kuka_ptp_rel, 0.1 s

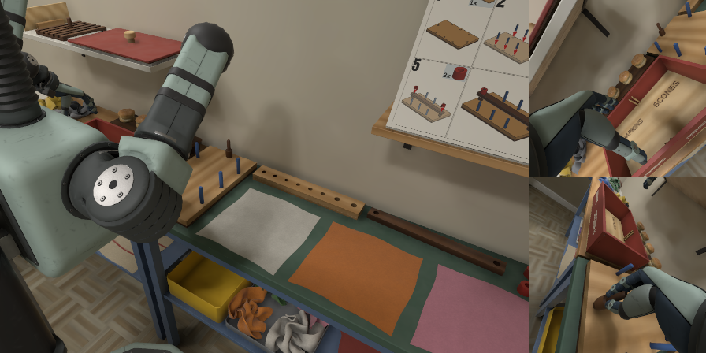R joints 122 -11 40 120 8 28 -29, 355 97 74, -2 5 -100, 58 82 2, 3, tips 12 30 104, 20 44 106, 5 47 105, -8 36 47. L joints 147 9 -66 131 -57 1 -45, 361 423 208, 0 0 -100, -100 0 0, 81, tips 13 10 103, 18 -89 104, 3 -89 105, -11 -90 102. Torso joints 722. Base. Camera -156 -570 694, 69 44 -58, 55 -84 2

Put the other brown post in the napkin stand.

R: PTP_REL {A1 -0.29, A2 -0.11, A3 -0.17, A4 -0.14, A5 -0.11, A6 0.18, A7 -0.13}
R: GRIP(0.0)
